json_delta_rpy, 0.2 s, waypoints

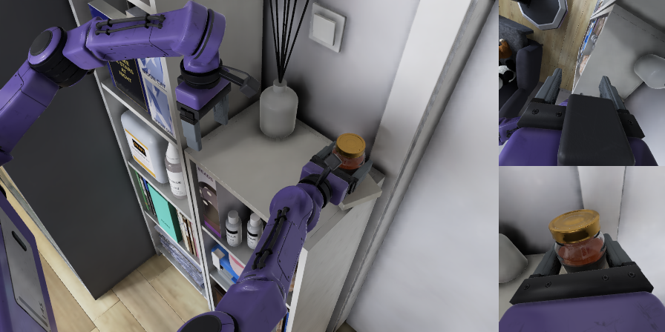R 790 -44 84, 92 36 -14, 37 -93 0, 75. L 515 68 203, -1 0 -100, 88 47 -1, 73. Camera 311 -474 772, 31 57 -76, 88 -48 0

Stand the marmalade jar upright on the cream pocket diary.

{"right": {"position": {"x": 12.3, "y": -3.7, "z": -14.6}, "rotation": {"roll": 0.1, "pitch": -0.1, "yaw": 0.3}, "grip": 0.69}, "left": {"position": {"x": -1.8, "y": -0.3, "z": 0.2}, "rotation": {"roll": 0.0, "pitch": -0.1, "yaw": 0.1}}}
